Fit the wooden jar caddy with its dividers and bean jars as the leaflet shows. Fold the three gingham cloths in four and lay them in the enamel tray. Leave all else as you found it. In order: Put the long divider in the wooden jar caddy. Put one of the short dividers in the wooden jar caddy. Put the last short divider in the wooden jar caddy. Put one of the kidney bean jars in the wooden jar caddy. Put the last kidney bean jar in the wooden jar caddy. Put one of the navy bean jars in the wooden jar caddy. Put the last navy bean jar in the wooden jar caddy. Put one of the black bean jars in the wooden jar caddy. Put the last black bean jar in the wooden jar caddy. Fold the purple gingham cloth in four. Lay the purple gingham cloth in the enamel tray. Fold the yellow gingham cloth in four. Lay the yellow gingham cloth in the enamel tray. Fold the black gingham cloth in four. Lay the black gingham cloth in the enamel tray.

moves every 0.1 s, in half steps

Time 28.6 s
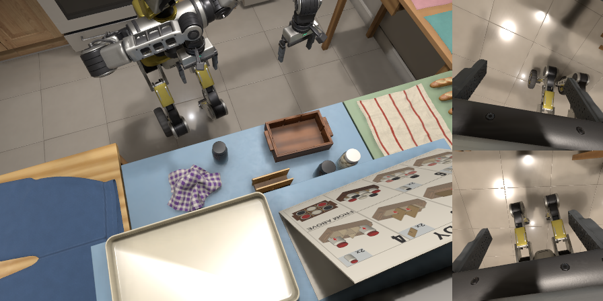C567 R468714413500600500411500454110e399672396 L554718436500600500411500454110e542673506

hold
R500496500 L500496500
R500486500e500486500 L500486500e500486500
R500472500e500470500 L500472500e500470500
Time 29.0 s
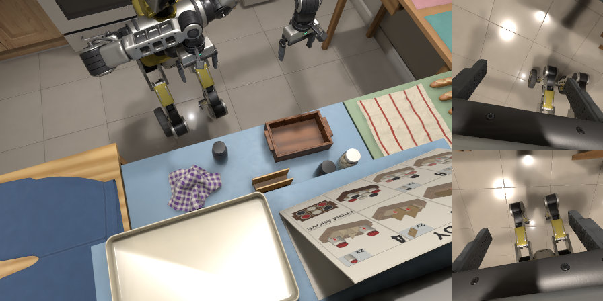C567 R468711413500600500411500454110e399670396 L554716436500600500411500454110e542672506

R500460500e500460500 L500458500e500460500
R500450500e502456502 L500450500e498456498
R500450500e502456502 L500452500e498456498
R500458500e500460500 L500458500e500458500
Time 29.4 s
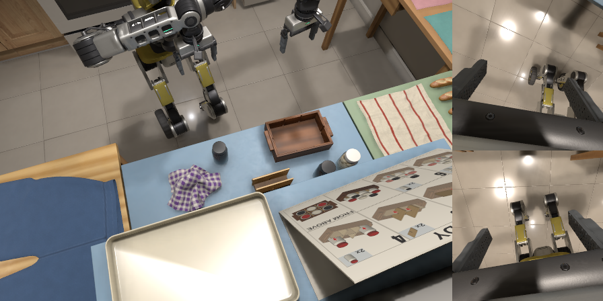C567 R468701413500600500411500454110e399661396 L554705436500600500411500454110e542662506

R500460500e500460500 L500458500e500460500
R500460500e500460500 L500460500e500460500
R500460500e500460500 L500462500e500460500
R500460500e500460500 L500462500e500460500
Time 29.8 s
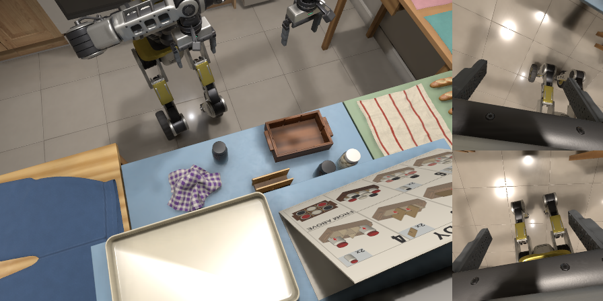C567 R468692413500600500411500454110e399652396 L554696436500600500411500454110e542653506

R500462500e500460500 L500460500e500460500
R500462500e500460500 L500460500e500460500
R500462500e500460500 L500462500e500460500
R500466500e498462498 L500468500e502462500
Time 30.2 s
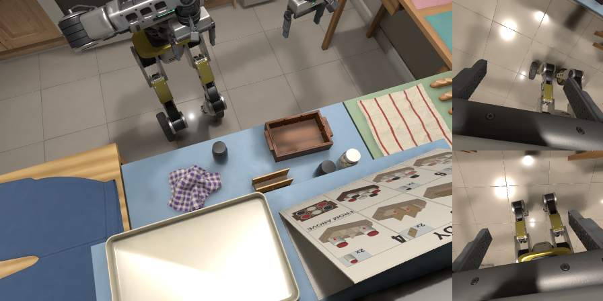C567 R468683413500600500411500454110e399643396 L554687436500600500411500454110e542644506

R500480500e499470496 L500480500e503470503
R500494500 L500494500
hold
hold
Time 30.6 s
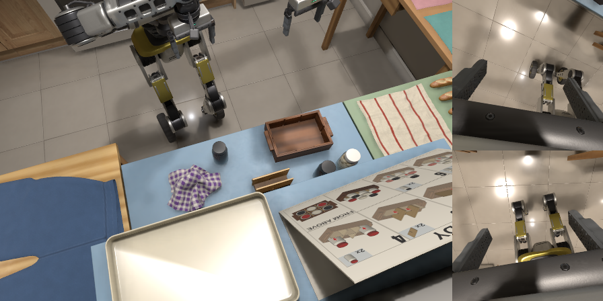C567 R468682413500600500411500454110e399639396 L554686436500600500411500454110e542640506

hold
hold
L500498500
L502498502500498500500
L505498507500496500500
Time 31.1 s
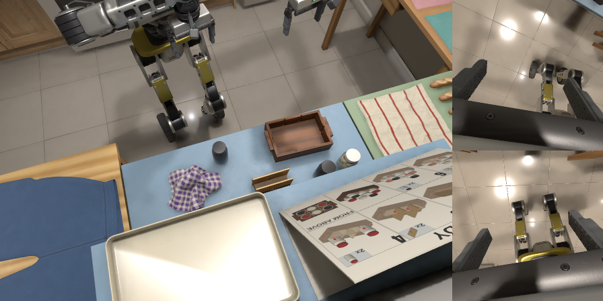C567 R468681413500600500411500454110e399639396 L554686436500600500411500454110e542640506

L510498512498492500500
L513498517498486500500
L515498524498482500500
L520498531498480500500e498502528
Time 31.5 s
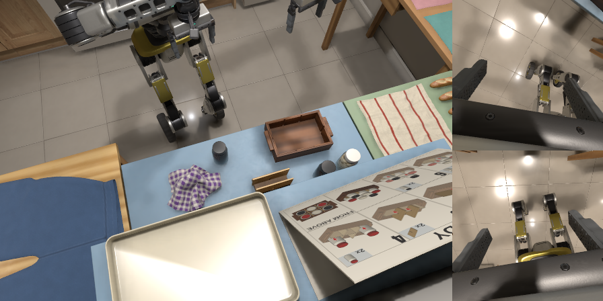C567 R468681413500600500411500454110e399639396 L557685440500600499416500445110e543642510

L523500536498476500500e495502534
L522500538498472502500e498506536
L522504542495470503500e499512541
L523508546495468503500e500516545
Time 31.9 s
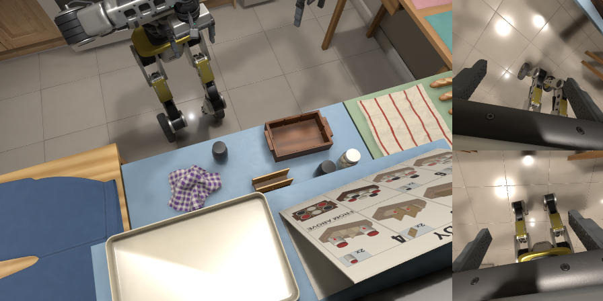C567 R468681413500600500411500454110e399639396 L562686448500600496429497429110e542643519

L522512548497464505500e500522545
L518516547496462507500e500526545
L514522546496462509500e500530547
L511526543496462509500e502536546
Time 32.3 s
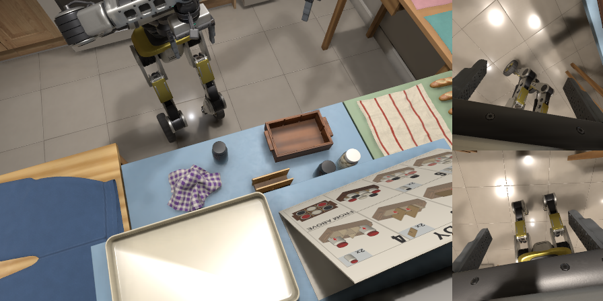C567 R468681413500600500411500454110e399639396 L566689459496600492453491412110e542649529

L506532538495462511500e503540542
L501538533497464514500
L494542525497466516500
L490544516498466518500e509554525
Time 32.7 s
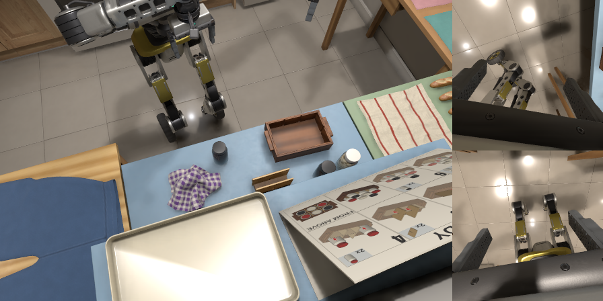C567 R468681413500600500411500454110e399639396 L567698466489598486481484403110e543659538

L484544507498468518500e513558517
L478546497500472518500e512556513
L472544488502474519500e514554503
L465542480502478519500e515554495
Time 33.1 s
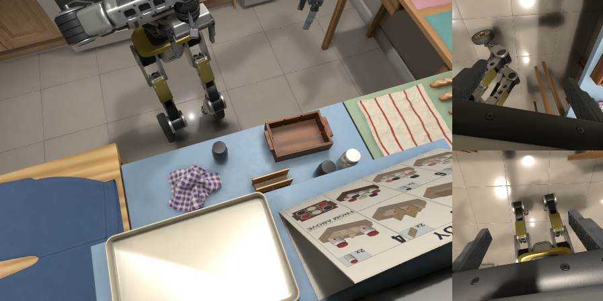C567 R468681413500600500411500454110e399639396 L562708466478596482506483402110e546671540

L461538473502480517500e517554487
L456532466505482515500e521552478
L455528461508486512500e521542470
L452522459508488510500
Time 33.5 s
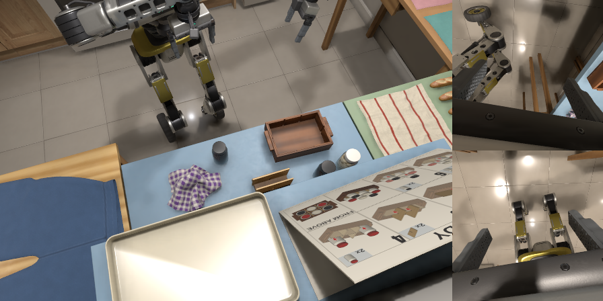C567 R468681413500600500411500454110e399639396 L552715458470594482521488403110e550682535

L450516458508490508500
Re498500500 L450510458507492504500e518520457
L451506461508492500500e518508457
Re500500500 L449502460511492498500e517500451
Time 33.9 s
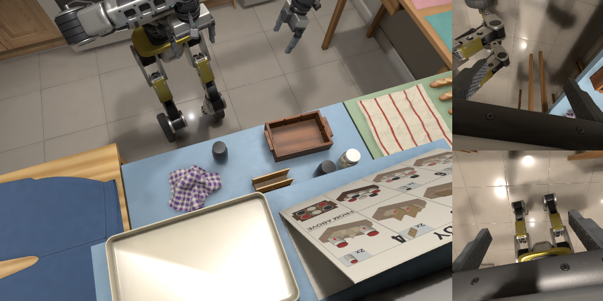C567 R468681413500600500411500454110e399639396 L541718450468594486528495404110e554687526

L452500465511494496500e517498452
Re502500500 L459498471510494492500e512492456
Re502500500 L462498477508494490500e509484459
L465494480508494490500e506482462
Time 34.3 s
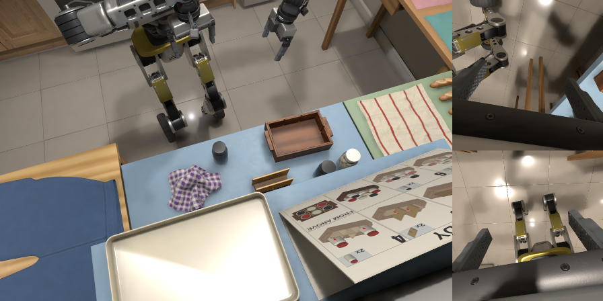C567 R468681413500600500411500454110e399639396 L532718443474596492532501405110e557685516

L471494483507494487500e504478464
L476494487507492487500e503474470
L480494489507492487500e501476467
L483494492505494487500e500476473
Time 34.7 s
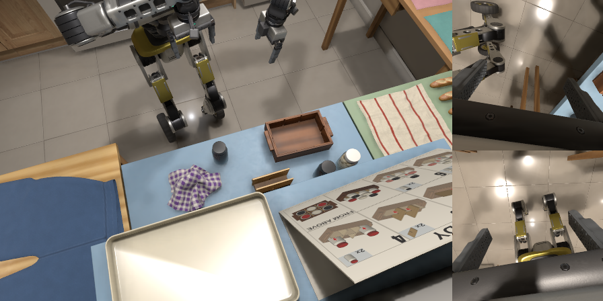C567 R468681413500600500411500454110e399639396 L526717440484599497538503408110e557680508

L487494495503494486500e498476479
L491494496503492486500e497474479
L493496496503494488500e497476485
L494496499502496490500e497480487
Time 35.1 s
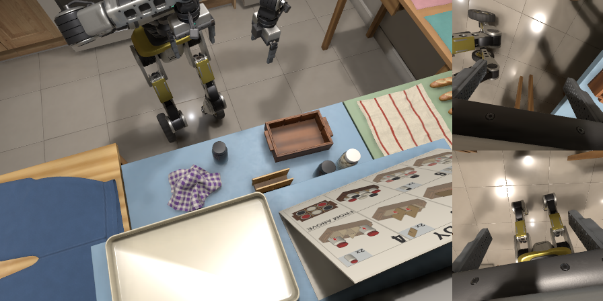C567 R468681413500600500411500454110e399639396 L524715439494600499543501410110e557674504

L496496499502496492500
L498498500501496494500
L500498500501498494500e497488495
L500498500
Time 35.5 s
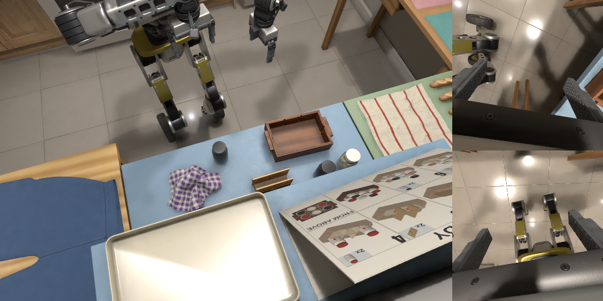C567 R468682413500600500411500454110e399639396 L523715439500600500545500411110e556672502

hold
hold
hold
B503500499
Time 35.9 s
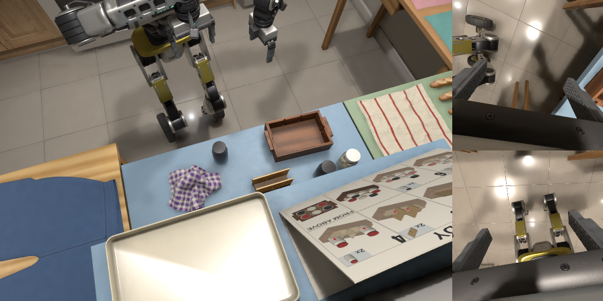C567 R468681413500600500411500454110e399639396 L523715439500600500545500411110e556671502

L500500500500498500500 B512500495
B524500490
B536500486
B546499483
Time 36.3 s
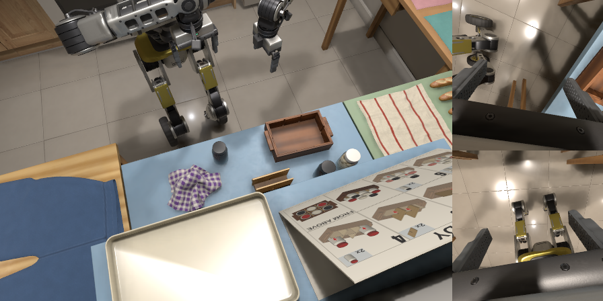C567 R471681401500600500410500457110e401639388 L527715425500600500543500410110e561671490

B553499480
B559499477
B562499476
R498500498 B563498475
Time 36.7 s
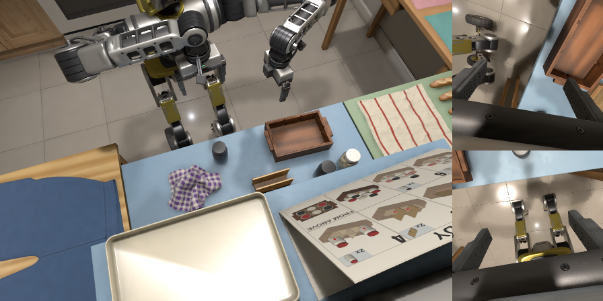C567 R476681374500600500407500464110e405639367 L534715393500600500536500407110e572671457

B561498476
L498500500 B558499477
B552499480
R502500502 B544499483
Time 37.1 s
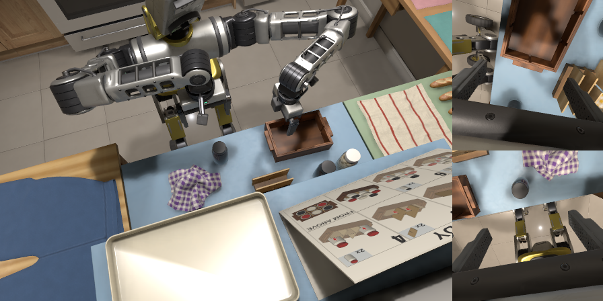C567 R479681348500600500405500470110e407639345 L537715364500600500530500405110e580671423

B534499487
L499498504 B523500491
B511500495
hold
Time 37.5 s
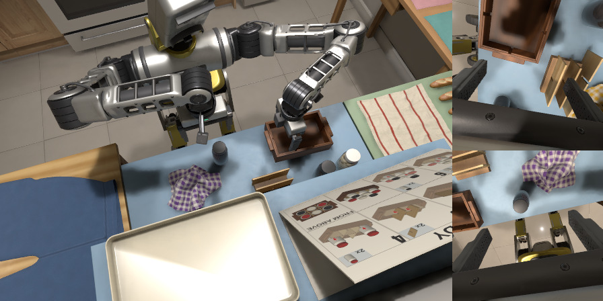C567 R479682339500600500404500473110e408639336 L538715353500600500528500404110e583671409

hold
hold
hold
hold
hold
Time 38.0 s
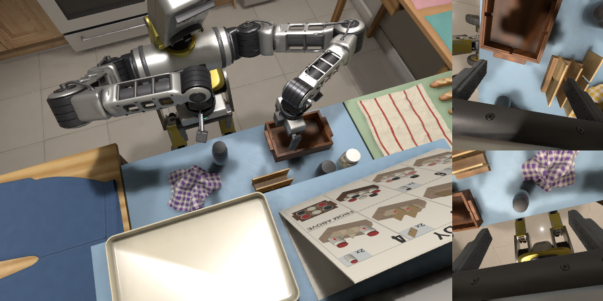C567 R479681339500600500404500473110e408639336 L538715354500600500528500404110e583671409

R490508498 L498502491500500500495
R477518495 L496506483498500500485
R461532491 L492510472496500499500
R451540489 L490512461496500499488
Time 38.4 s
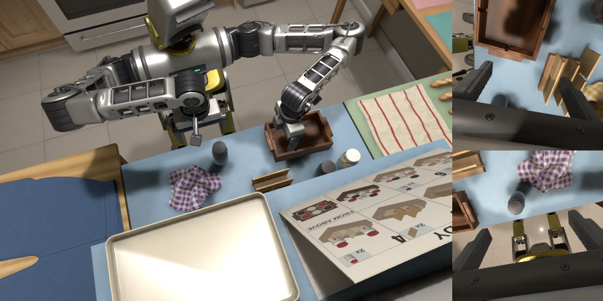C567 R474685338500600500404500473110e403641334 L537716350500600498528498404095e582671406

R441548487 L490514453496500499500
R436552486 L488516450494500499487
R433552487e433528496 L487516450494500499500
R435554488e432528501 L487514448494500499487
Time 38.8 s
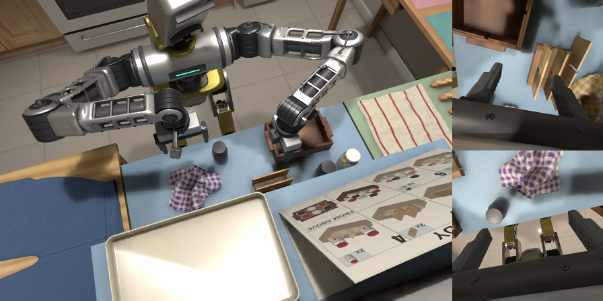C567 R460697335500600500404500473110e388648332 L534719339501600495528495404070e579671398

R436554486e434534502 L489516448494500499500
R434552485e436538504 L489516448494500499488
R434552485e437540509 L489514448493500496500
R436552486e435538514 L488516450492500498489
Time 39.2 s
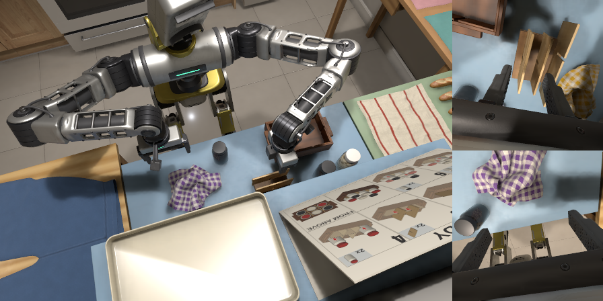C567 R446709332501600500404500473110e373656333 L532723328503600491528490404045e575671389

R439550489 L488514452494500499500
R447544490 L489512459496500499496
R461532491 L492510470496500499500
R473522494 L497506479
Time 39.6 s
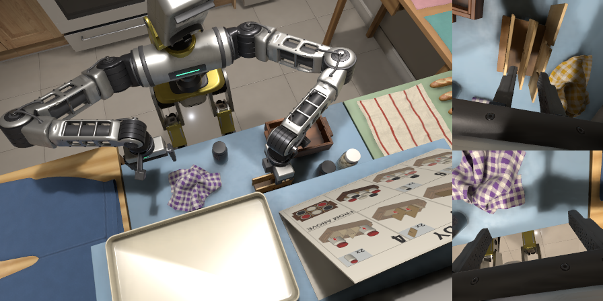C567 R434718330501600500404500473110e362664337 L529726319504599487528487405030e572672383

R486510497 L498502489
hold
L500500500
hold
R500500500
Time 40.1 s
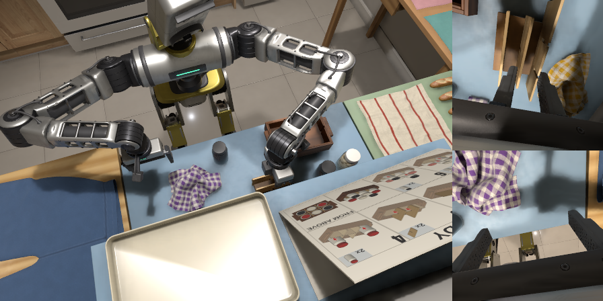C567 R432720330500600500404500473110e360665338 L529726317504599487528486405030e571672382

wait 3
L503504495
L505510487500500500496
L509518479
L512524474498500500496
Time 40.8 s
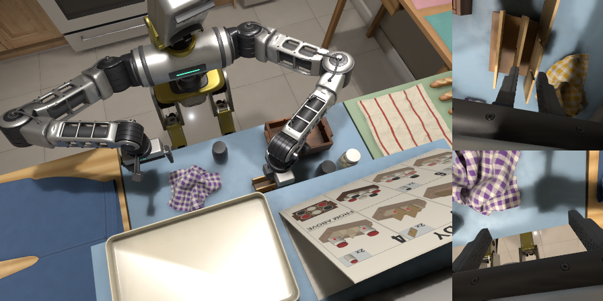C567 R432720330500600500404500473110e360665338 L530728315504599487528487405026e570673380

L513530470
L512534472502500500500e488512481
L506540481508500502500e486510480
L501546494514500503500
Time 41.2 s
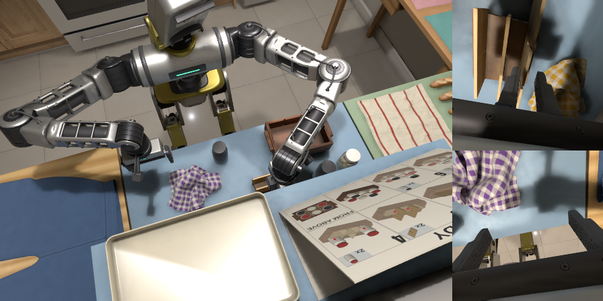C567 R432720330500600500404500473110e360665338 L533736309503599489528489405022e568676377

L500544500514500503500
L502540500511500505500
L500530500507500504500
L500520502506500501500
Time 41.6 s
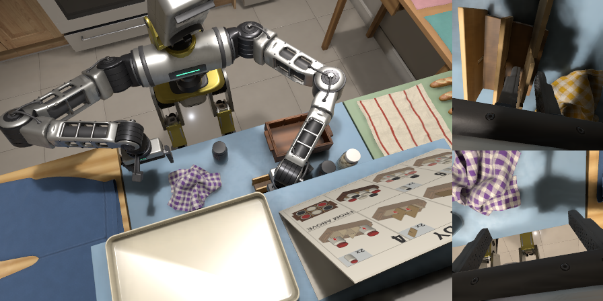C567 R432720330500600500404500473110e360665338 L533745309500600498528498404022e566681373

L500510502
hold
hold
hold
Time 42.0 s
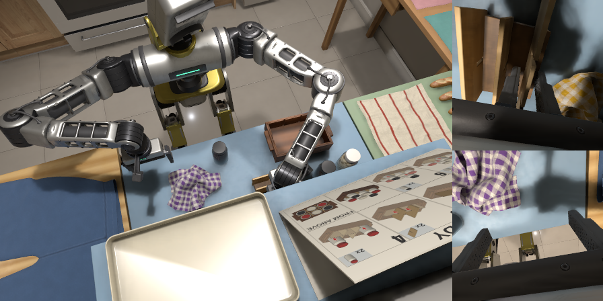C567 R432720330500600500404500473110e360665338 L533746309500600500528500404022e565681373

L500498500500498500489
hold
L500500500500500500500
hold
L500500500500500500489
